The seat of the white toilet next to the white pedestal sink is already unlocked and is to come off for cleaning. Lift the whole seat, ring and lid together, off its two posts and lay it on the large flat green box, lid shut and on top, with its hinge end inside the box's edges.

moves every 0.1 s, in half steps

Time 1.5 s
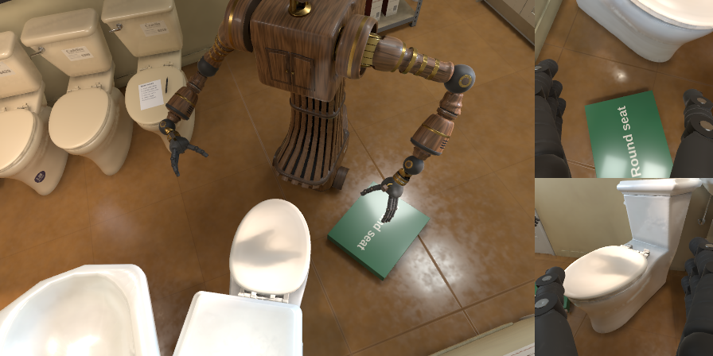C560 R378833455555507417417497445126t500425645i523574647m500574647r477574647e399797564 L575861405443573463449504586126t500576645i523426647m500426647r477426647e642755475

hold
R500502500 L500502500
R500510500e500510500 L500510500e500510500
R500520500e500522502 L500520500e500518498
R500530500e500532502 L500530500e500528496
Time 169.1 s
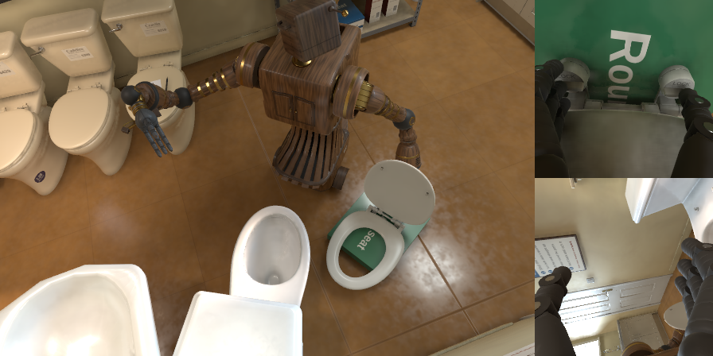C560 R374762433552522417486597517115t500432645i523566647m500565647r477566647e367814532 L623980456483596480577500436122t500571646i523431647m500431647r477431647e619848505

L500510500
L500510500
L500510500
L500508500t500500499
L500506500
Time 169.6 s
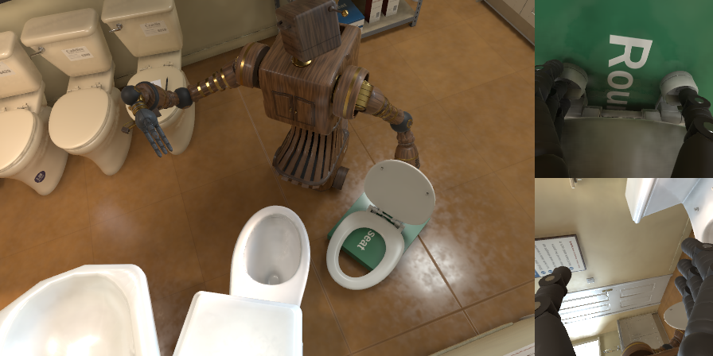C560 R374762433552522417486597517115t500432645i523566647m500565647r477566647e367814532 L623983456483596479577500436122t500571645i523431647m500431647r477431647e616851504

L500506500r500500499
L500508502
hold
hold
L498506502504500496500
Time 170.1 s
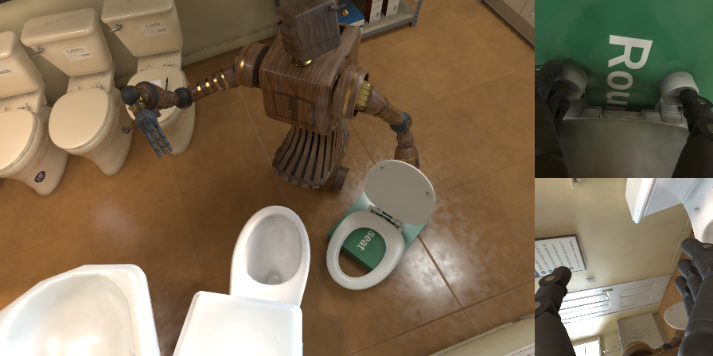C560 R374762433552522417486597517115t500432645i523566647m500565647r477566647e367814532 L623983456483596480577500436123t500571644i523431647m500430646r477431646e616851503

L498506500507500495500
L498506500507500493500t500499501
L500506500507500493500
L498508500507500493500m500502501
L498508500507500493500t500498501
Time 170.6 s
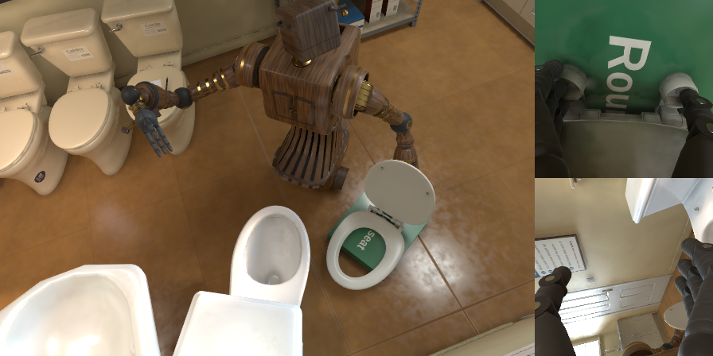C560 R374762433552522417486597517115t500432645i523566647m500565647r477566647e367814532 L623983455489598486577500436124t500571645i523431647m500430646r477431646e616851503

L500506502507500495500r500500501
L500506502505500494500m500503501
L500508502505500494500
L500508502504500496500m500504501
L498508500507502495500
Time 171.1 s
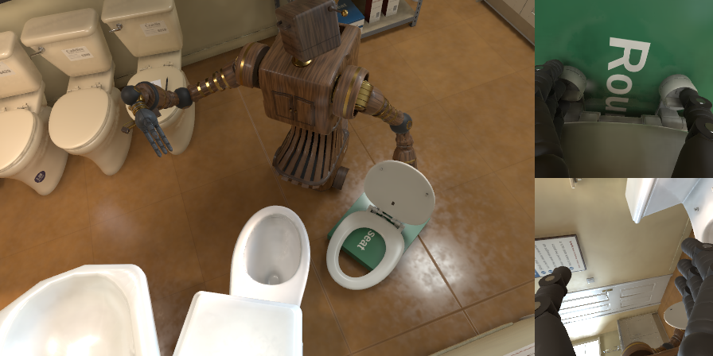C560 R374762433552522417486597517115t500432645i523566647m500565647r477566647e367814532 L623983455492599491577500437124t500571645i523431647m500429646r477431647e616851502

L498508500507502495500r500501500
L498506500507500495500m500505502
L500506500507500495500t500497501
L500506500507500495500
L498506500507500495500m500505502r500500499
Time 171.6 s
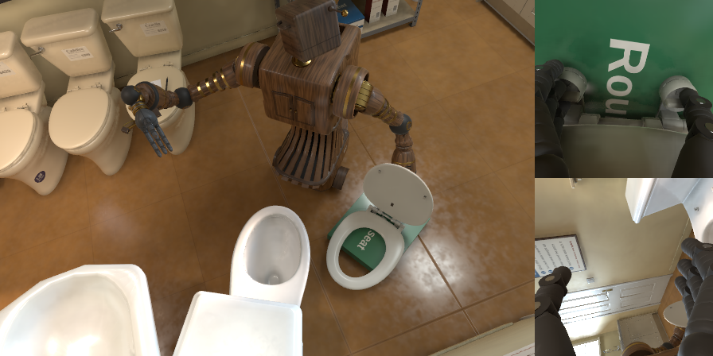C560 R374762433552522417486597517115t500432645i523566647m500565647r477566647e367814532 L622983455496600496577500437124t500571645i523431647m500430646r477431647e615852501

L498506500507500495500m500506502
L500506500507502495500
L500506500505502494500
L498506500505500494500
L498506500507500495500t500497501r500500501
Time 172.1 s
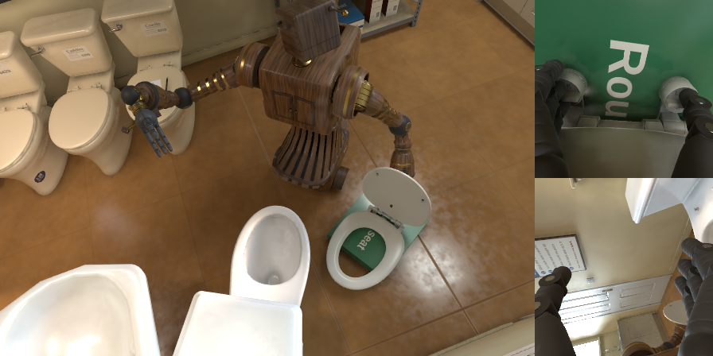C560 R374762433552522417486597517115t500432645i523566647m500565647r477566647e367814532 L622983455500600500577500436123t500571645i523431647m500430647r477431646e615853500

L500506500507500495500m500506502
L500508500505500494500
L500508500505500494500m500505501
L498508502505500494500t500497500
L498508502505500493500
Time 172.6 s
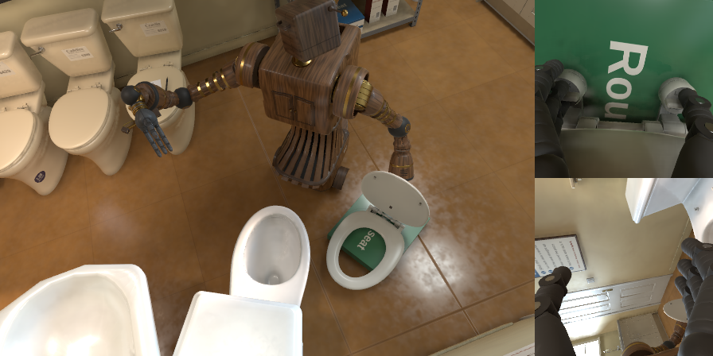C560 R374762433552522417486597517115t500432645i523566647m500565647r477566647e367814532 L622983455503600504577501437120t500570645i523431647m500433647r477430646e614853499

L498508502507500493500m500503500
L498510502505502493500m500501500
Lm500499500
Lt500499501m500498500
Lm500497500r500502501
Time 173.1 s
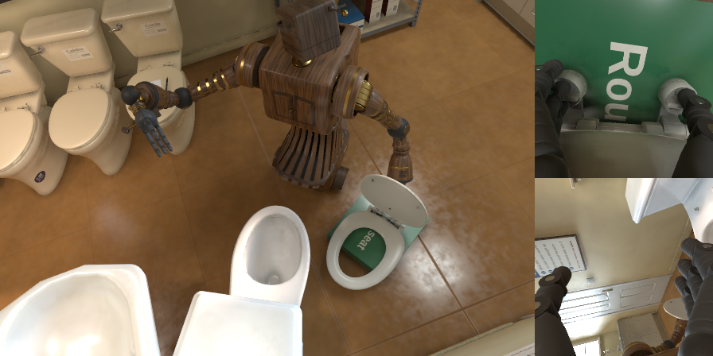C560 R374762433552522417486597517115t500432645i523566647m500565647r477566647e367814532 L622983455505600508577501437117t500569645i523431647m500434647r477430646e613854498

Lt500500501m500497499
hold
Lr500503501
hold
L500510502t500500499
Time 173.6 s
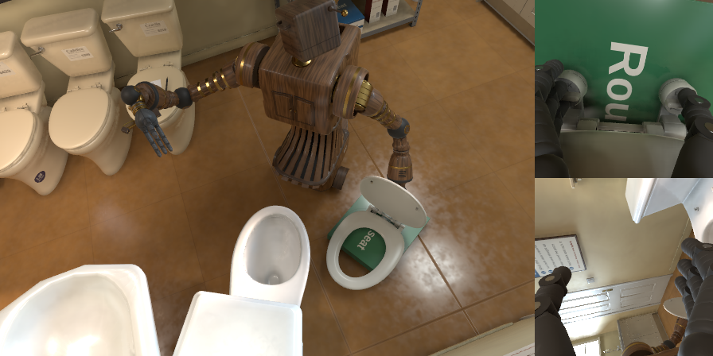C560 R374762433552522417486597517115t500432645i523566647m500565647r477566647e367814532 L622983455505600508577501437121t500570645i523431647m500431647r477430646e613854498

hold
hold
Lt500501500r500503502
hold
Lr500504502
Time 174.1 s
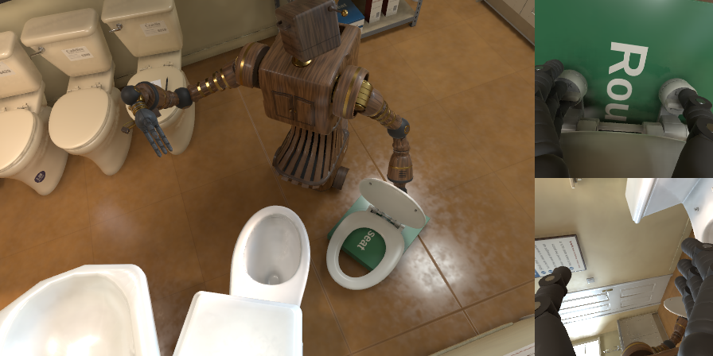C560 R374762433552522417486597517115t500432645i523566647m500565647r477566647e367814532 L622983455505600509577501437121t500570645i523431647m500431647r477430647e613854498

hold
hold
hold
hold
hold
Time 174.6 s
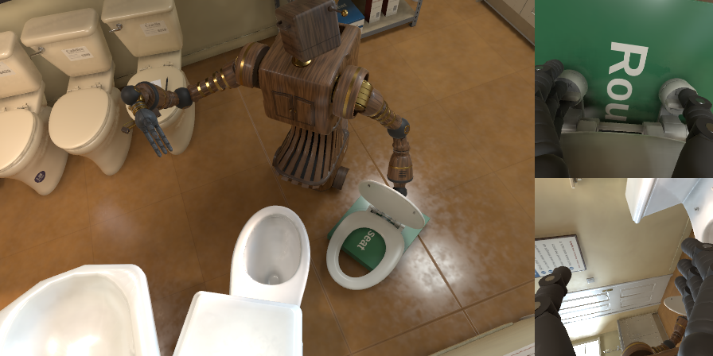C560 R374762433552522417486597517115t500432645i523566647m500565647r477566647e367814532 L622983455505600509577501437121t500570645i523431647m500431647r477430647e613854498

Lt500501500
Lr500504501
hold
hold
Lt500501500
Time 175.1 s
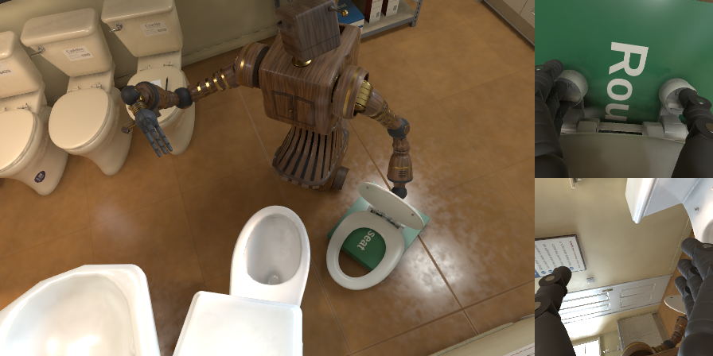C560 R374762433552522417486597517115t500432645i523566647m500565647r477566647e367814532 L622983455505600508577501437122t500571645i523431647m500431647r477431646e613854498

Lr500505502
hold
hold
hold
hold
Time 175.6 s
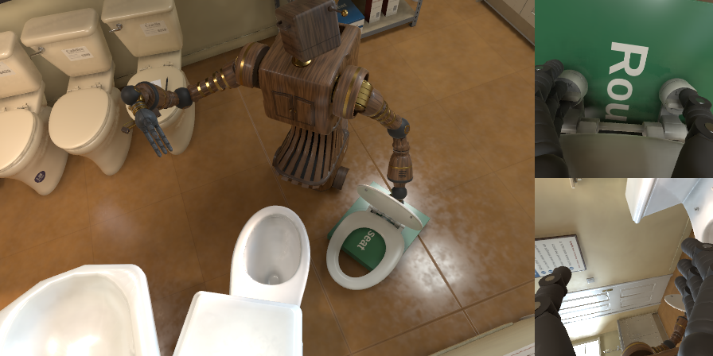C560 R374762433552522417486597517115t500432645i523566647m500565647r477566647e367814532 L622983455505600508577501437122t500571645i523431647m500431647r477431646e613854498

hold
hold
hold
hold
hold
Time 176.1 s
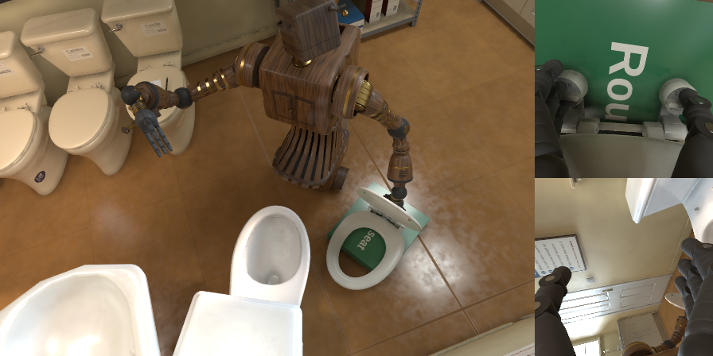C560 R374762433552522417486597517115t500432645i523566647m500565647r477566647e367814532 L622983455505600508577501437122t500571645i523431647m500431647r477431646e613854498

hold
hold
hold
hold
hold
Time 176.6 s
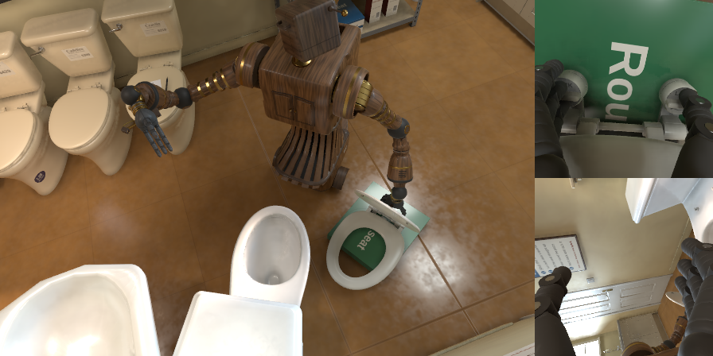C560 R374762433552522417486597517115t500432645i523566647m500565647r477566647e367814532 L622983455505600508577501437122t500571645i523431647m500431647r477431646e613854498

Lr500506502
hold
Lt500500499
hold
hold
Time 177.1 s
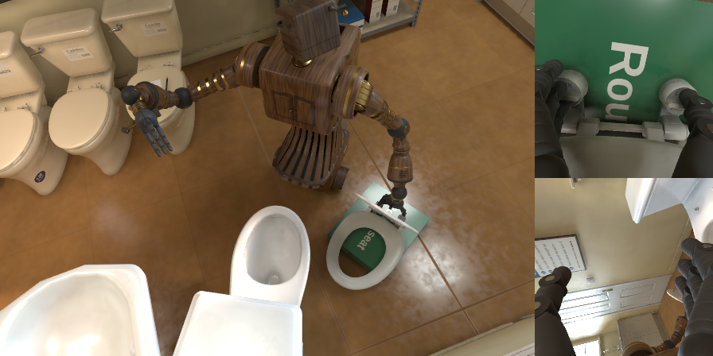C560 R374762433552522417486597517115t500432645i523566647m500565647r477566647e367814532 L622983455505600509577502437122t500571644i523431647m500431647r477431646e613854498

hold
L500510502496502498500
L500510502494502499500
L502508502494500499500t500499501
L502508502494500499500t500499501
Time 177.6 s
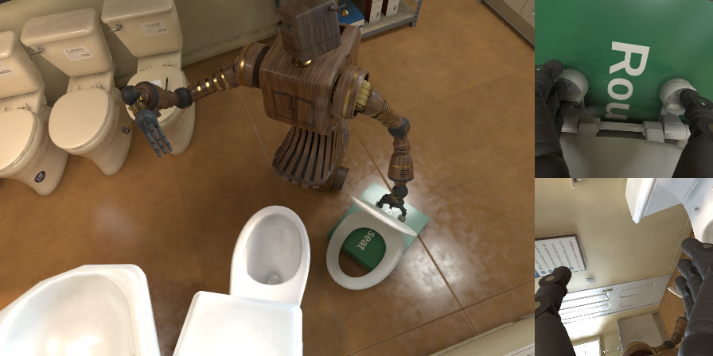C560 R374762433552522417486597517115t500432645i523566647m500565647r477566647e367814532 L622983455503600505578501437123t500571644i523431647m500431647r477431647e614854498

L502508500494502499500
L502508500494502499500t500499501
L500508502494500499500
L500508502496500500500t500499501
L500508500498502500500
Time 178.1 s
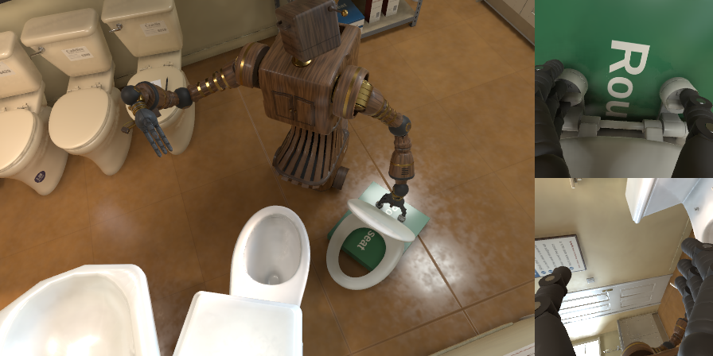C560 R374762433552522417486597517115t500432645i523566647m500565647r477566647e367814532 L622983455500600501577500437123t500572645i523431647m500431646r477431647e615853500

Lt500498501r500505502
hold
hold
hold
hold
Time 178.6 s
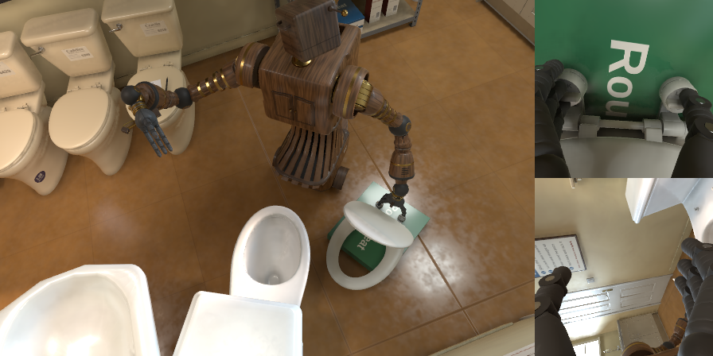C560 R374762433552522417486597517115t500432645i523566647m500565647r477566647e367814532 L622983455500600501577500436123t500571645i523431647m500431646r477431647e615853500

hold
hold
Lt500498501m500500501
hold
hold
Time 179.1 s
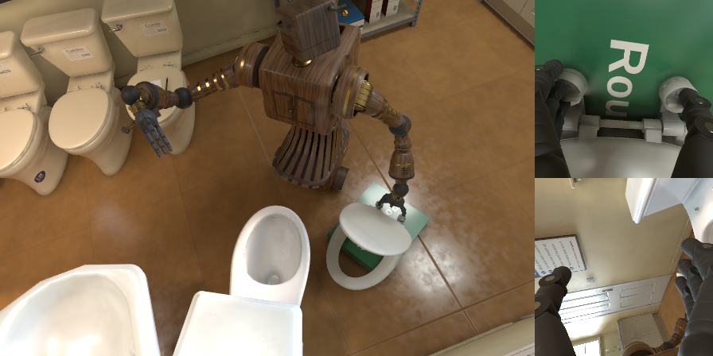C560 R374762433552522417486597517115t500432645i523566647m500565647r477566647e367814532 L622983455501600501577500436123t500571645i523431647m500430647r477431647e615852500

Lt500497500
Lm500501500r500505501
hold
hold
hold
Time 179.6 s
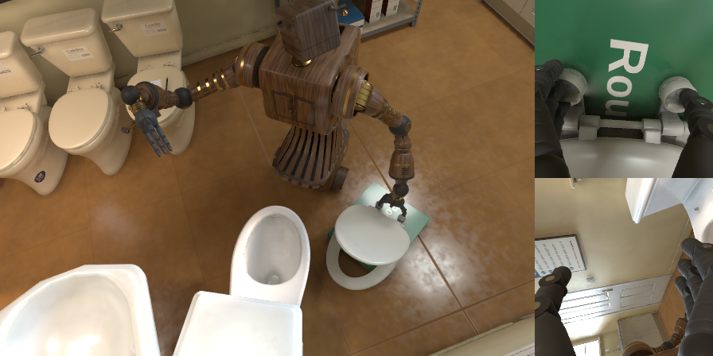C560 R374762433552522417486597517115t500432645i523566647m500565647r477566647e367814532 L622983455501600501577500436124t500571644i523431647m500430646r477431647e615852500

Lm500502501
hold
Lm500503501
hold
hold
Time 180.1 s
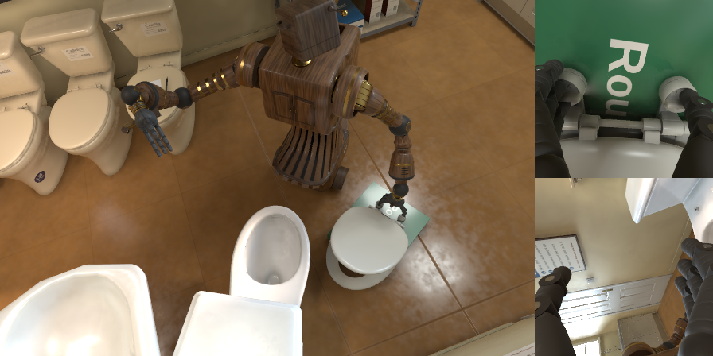C560 R374762433552522417486597517115t500432645i523566647m500565647r477566647e367814532 L622983455501600501577500436124t500571644i523431647m500430646r477431647e615852500

Lt500497502r500504501
Lm500504501
Lt500496502
L502514504m500504502
L502514504500500500500
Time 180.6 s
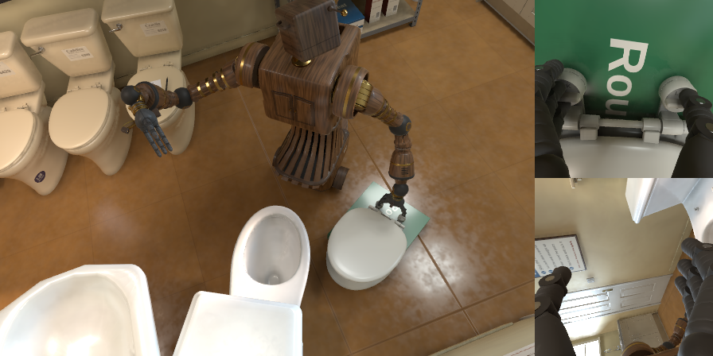C560 R374762433552522417486597517115t500432645i523566647m500565647r477566647e367814532 L622982455501600501577500436124t500571645i523431647m500430646r477432647e615852500

Lm500505502
hold
Lm500506502r500503501
hold
hold
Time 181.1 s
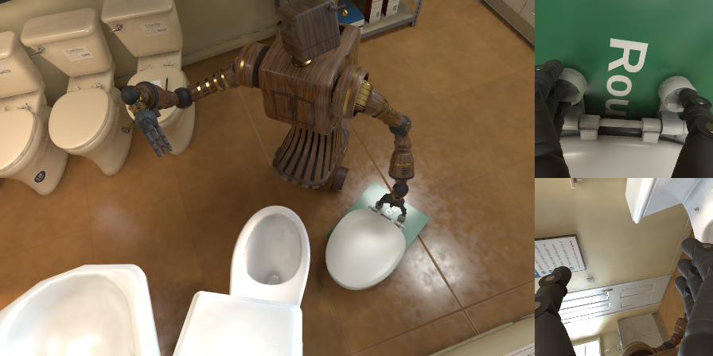C560 R374762433552522417486597517115t500432645i523566647m500565647r477566647e367814532 L622982455501600501577500436124t500571645i523431647m500430646r477432647e615852500

Lr500502501
Lm500507502
hold
Lm500507503
Lt500496501r500502501
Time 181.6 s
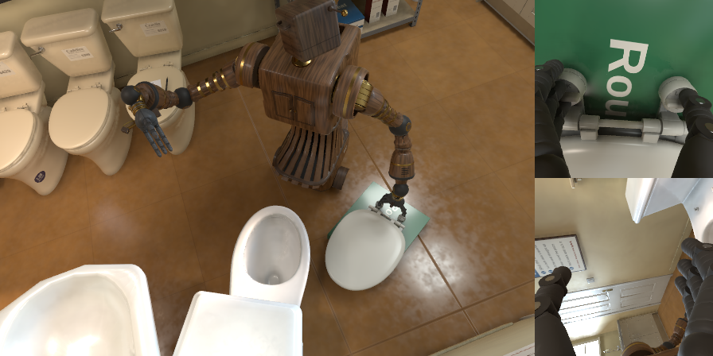C560 R374762433552522417486597517115t500432645i523566647m500565647r477566647e367814532 L622983455501600501577500436123t500571645i523431647m500430647r477432647e615852500

hold
Lm500507502
Lr500501501
Lr500501500
hold
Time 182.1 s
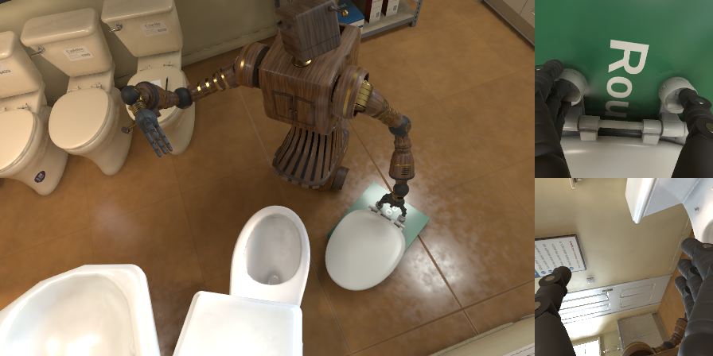C560 R374762433552522417486597517115t500432645i523566647m500565647r477566647e367814532 L622983455500600501577501436121t500570645i523431647m500432647r477432647e615853500

Lm500506501
L500508502
Lm500505501
Lr500500501
hold
Lm500504501
Lt500497501r500500499
Lm500503501
Lm500502501
hold
Lm500502501
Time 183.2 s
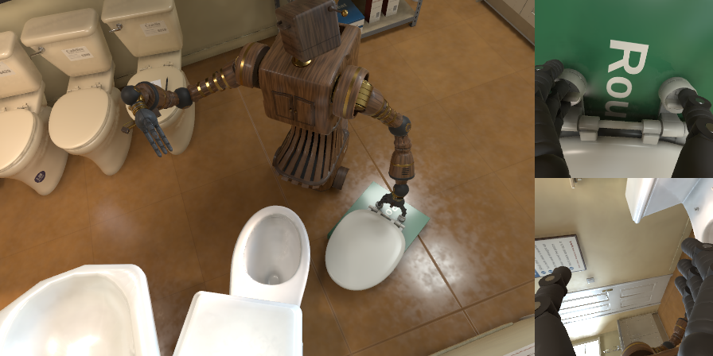C560 R374762433552522417486597517115t500432645i523566647m500565647r477566647e367814532 L622983455500600501577501436120t500570645i523431647m500433647r477431647e615853500

Lm500501501r500499501
Lt500498501
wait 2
Lm500500499
L500506504
L500500504m500499500
L500492502m500499500r500500499
L500484502t500499500m500499500
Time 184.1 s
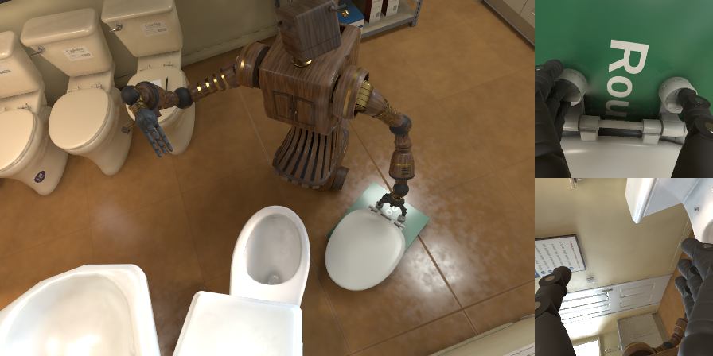C560 R374762433552522417486597517115t500432645i523566647m500565647r477566647e367814532 L622983455501600501577500437120t500570645i523431647m500432647r477431647e616852500

L500480502m500499500
L502480502
L504476504
L504466504498502502500t500501500
L505460507493502505500r500499500
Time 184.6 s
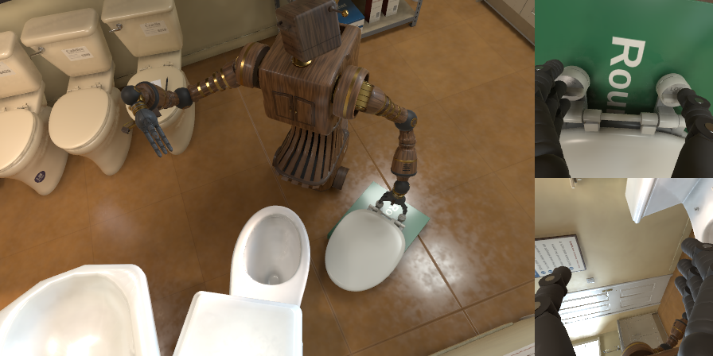C560 R374762433552522417486597517115t500432645i523566647m500565647r477566647e367814532 L622977455501600501577500437121t500569645i523431647m500431647r477431646e621846503

L505456507493500507500
L505452507493500505500
L505446507494500503500
L503446506496500504500r500501500
L502450504498500504500
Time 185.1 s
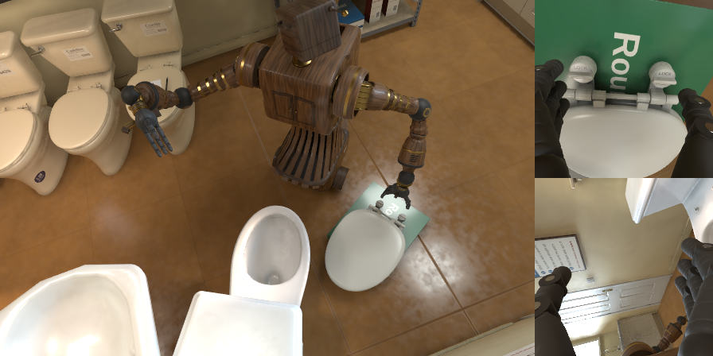C560 R374762433552522417486597517115t500432645i523566647m500565647r477566647e367814532 L624961457496600494577499436122t500570645i523431647m500431647r477431646e633830505

L502454502498500504500
L502458502
L500470502
L500486500500500502500
L500498500
